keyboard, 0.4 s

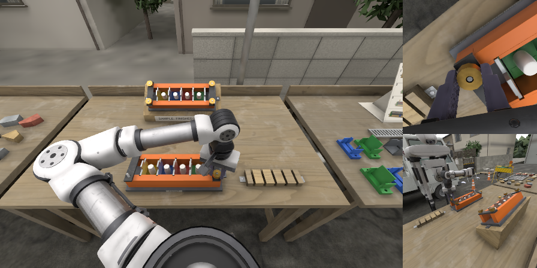R 54 483 289, 0 100 0, -93 -1 37, 27. Base. Head 0 45. Camera 572, 0 71 71, 100 0 0

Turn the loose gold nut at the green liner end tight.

> a1 e38 z11
